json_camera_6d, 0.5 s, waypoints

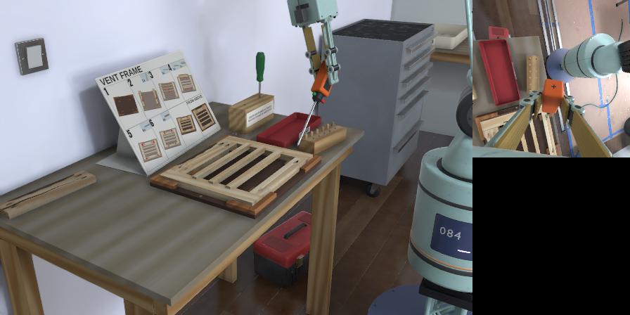R 266 -243 1480, 23 94 25, 59 7 -80, 41. Camera 627, -1 -91 -40
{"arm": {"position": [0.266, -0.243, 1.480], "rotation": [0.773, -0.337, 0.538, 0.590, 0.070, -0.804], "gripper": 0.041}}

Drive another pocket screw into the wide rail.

{"arm": {"position": [0.303, -0.333, 1.506], "rotation": [0.717, -0.652, 0.246, 0.496, 0.229, -0.838], "gripper": 0.032}}
